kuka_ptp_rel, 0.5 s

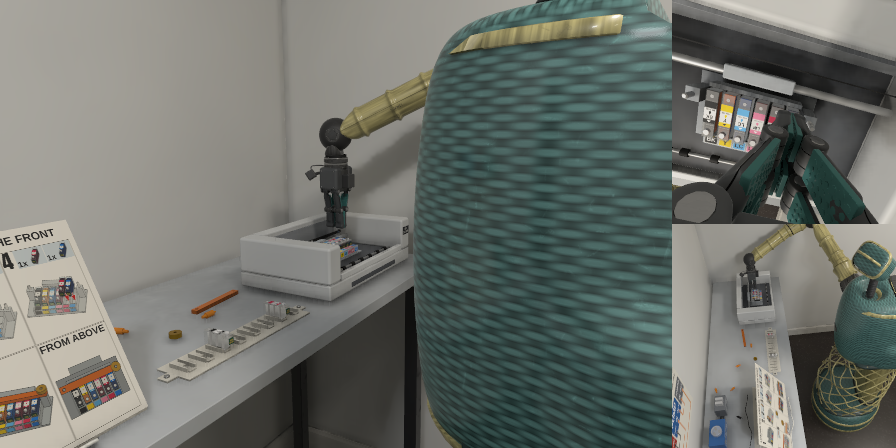R joints 142 56 20 100 114 64 -159, 705 -514 131, 1 0 -100, 2 -100 0, 0. Torso joints 594. Base. Camera -109 667 409, 56 -81 -20, -82 -56 -2

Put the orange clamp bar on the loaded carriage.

PTP_REL {A1 0.23, A2 -9.32, A3 1.94, A4 2.64, A5 6.28, A6 -2.65, A7 24.37}
GRIP(30.1)
